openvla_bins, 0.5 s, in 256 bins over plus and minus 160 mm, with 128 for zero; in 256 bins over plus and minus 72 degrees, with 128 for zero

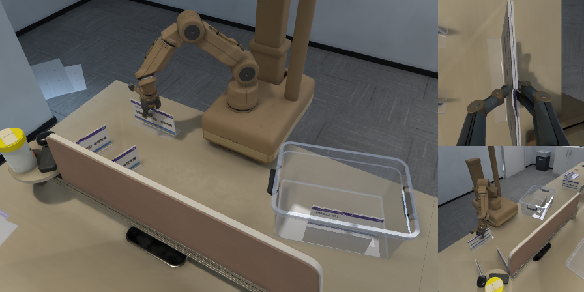R -252 -123 1299, -10 42 90, 52 -76 40, 0, tips 0 -8 121, 10 6 122, -10 5 122. Camera 949, -1 -70 -71

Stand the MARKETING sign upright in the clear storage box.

127 119 115 128 127 127 0 128 128 128 128 128 128 128 128 128
